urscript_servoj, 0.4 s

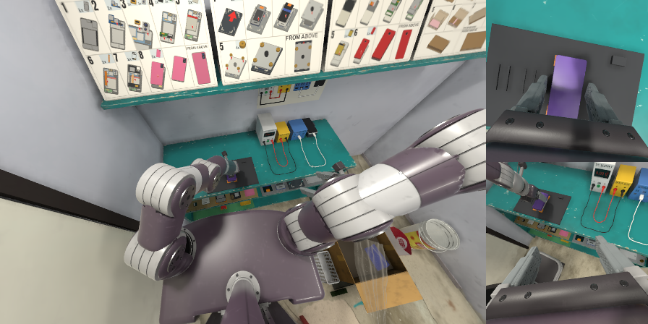R joints 77 5 34 132 63 47 9, 239 -322 326, 58 36 -73, 55 -84 3, 94. L joints -30 46 82 23 119 -16 91, 486 6 54, 43 3 -90, 8 -100 0, 66. Torso joints 868. Base. Camera 10 -11 928, 51 -7 -85, -13 -99 0
servoj([1.3487, 0.0795, 0.5921, 2.3091, 1.0945, 0.8136, 0.1650]) # right
rq_move(0) # right
servoj([-0.5195, 0.8041, 1.4328, 0.3931, 2.0797, -0.2782, 1.5946]) # left
rq_move(76) # left
set_torso([0.868])
set_base([0.000, 0.000, 0.0000])

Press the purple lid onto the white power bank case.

servoj([1.3490, 0.0447, 0.6942, 2.2477, 1.0995, 0.8106, 0.1574]) # right
servoj([-0.5331, 0.3566, 1.6763, 0.6539, 1.9027, -0.2621, 1.7914]) # left
set_torso([0.877])
set_base([0.000, 0.000, -0.0001])
